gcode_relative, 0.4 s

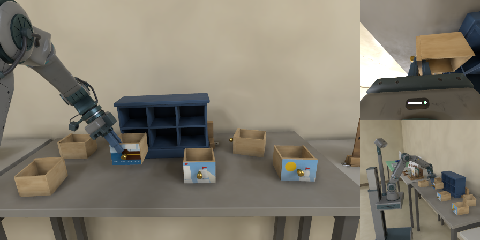R 565 72 111, 15 -51 -85, 96 30 -1, 9. Base. Camera -3 -377 416, 88 36 -30, 36 -93 -5

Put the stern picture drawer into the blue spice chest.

G91 G1 X3.3 Y2.3 Z0.3 A0.0 B0.0 C0.0 S1.0
